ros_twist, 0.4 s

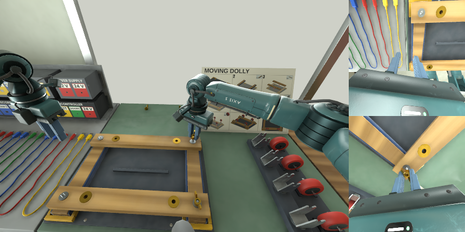R 528 -51 77, 1 0 -100, 57 82 0, 16. L 418 381 165, 0 0 -100, -25 -97 -1, 34. Base. Camera 116 4 475, 80 4 -60, 5 -100 0

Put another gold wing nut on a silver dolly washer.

right_twist: {linear: {x: -0.005, y: 0.004, z: -0.022}, angular: {x: 0.00, y: 0.02, z: 0.00}}
right_gripper: {position: 0.000}
left_twist: {linear: {x: 0.000, y: 0.000, z: 0.000}, angular: {x: 0.00, y: 0.00, z: 0.00}}
left_gripper: {position: 0.034}
cmd_vel: {linear: {x: 0.000, y: 0.000}, angular: {z: 0.000}}
